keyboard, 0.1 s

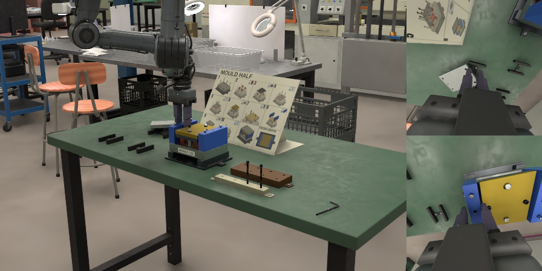R -83 498 1832, 0 100 0, 74 0 -68, 33. L -100 452 2059, 0 100 0, -60 0 -80, 14. Base. Camera 622, -1 29 96, 100 2 0

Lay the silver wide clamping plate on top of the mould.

R> z9
